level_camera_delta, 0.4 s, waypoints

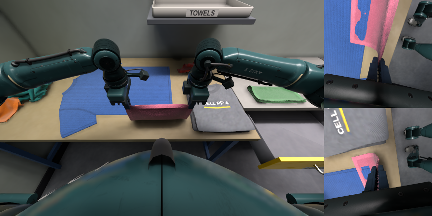R 115 345 306, 0 100 8, 0 8 -100, 4. L -137 346 304, 0 100 8, 1 8 -100, 4. Base. Head 0 50. Camera 1308, 0 77 64, 100 0 0

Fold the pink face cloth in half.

R500520464492500500496 L500520464492500500496 B500500500
